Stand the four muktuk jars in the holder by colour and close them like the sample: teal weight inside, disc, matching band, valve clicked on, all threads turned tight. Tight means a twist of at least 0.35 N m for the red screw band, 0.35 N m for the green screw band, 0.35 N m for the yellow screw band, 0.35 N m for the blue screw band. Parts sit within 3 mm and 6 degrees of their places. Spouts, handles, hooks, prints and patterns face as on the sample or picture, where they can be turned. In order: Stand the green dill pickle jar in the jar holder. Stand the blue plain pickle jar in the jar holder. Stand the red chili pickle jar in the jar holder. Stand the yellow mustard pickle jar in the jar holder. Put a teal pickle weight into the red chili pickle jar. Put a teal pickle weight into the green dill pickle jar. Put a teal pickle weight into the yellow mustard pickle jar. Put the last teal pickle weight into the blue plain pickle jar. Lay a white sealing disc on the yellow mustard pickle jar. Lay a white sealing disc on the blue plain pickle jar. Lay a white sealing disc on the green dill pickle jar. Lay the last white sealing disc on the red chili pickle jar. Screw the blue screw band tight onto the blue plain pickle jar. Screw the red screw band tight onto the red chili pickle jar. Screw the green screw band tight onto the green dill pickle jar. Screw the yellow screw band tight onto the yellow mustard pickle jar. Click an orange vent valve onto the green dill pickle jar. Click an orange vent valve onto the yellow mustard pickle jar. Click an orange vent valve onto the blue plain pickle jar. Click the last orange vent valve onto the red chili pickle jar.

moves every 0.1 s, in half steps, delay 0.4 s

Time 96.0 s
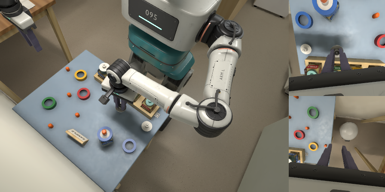C562 R397660389500600500421500561036e406608462 L489684335499600500409499542017e552608294

L547496560
L534516545
L516526525
L507518510
hold
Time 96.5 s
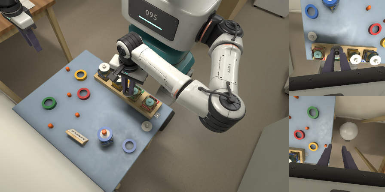C562 R397659389500600500421500561036e406608462 L498668346499600499409500542017e553598295

hold
L500506500
L499510503
L499512503
L500510500
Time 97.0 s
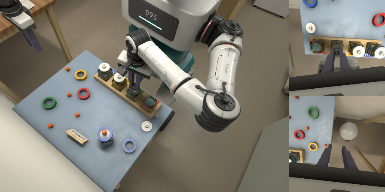C562 R397659389500600500421500561036e406608462 L503672353500600500409500542017e551599295

L500510500
L500508500
hold
hold
hold
